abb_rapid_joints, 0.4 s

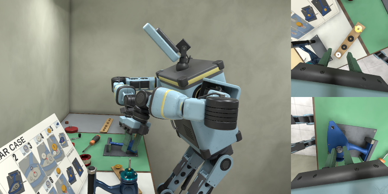R joints 110 19 -98 117 -98 83 0, 369 -26 75, 0 1 -100, 99 15 0, 22. L joints 125 64 -101 130 -104 80 10, 444 275 156, 29 2 -96, -81 -53 -26, 49. Torso joints 421. Base. Camera 660 1098 540, -30 -93 -19, -95 30 7
T_ROB_R: MoveAbsJ [110.4,19.4,-97.7,116.7,-98.3,83.2,-0.5], vmax, fine, tool0;
T_ROB_R: g_MoveTo 22.3;
T_ROB_L: MoveAbsJ [125.3,63.8,-100.9,130.1,-103.7,80.4,9.6], vmax, fine, tool0;
T_ROB_L: g_MoveTo 49.1;
Set_torso [420.5];
Set_base [0.0,0.0,0.0];

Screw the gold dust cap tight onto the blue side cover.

T_ROB_R: MoveAbsJ [114.0,26.7,-95.2,122.5,-98.4,84.3,-3.6], vmax, fine, tool0;
T_ROB_R: g_MoveTo 26.6;
T_ROB_L: MoveAbsJ [125.3,63.6,-100.9,130.1,-103.7,80.5,9.8], vmax, fine, tool0;
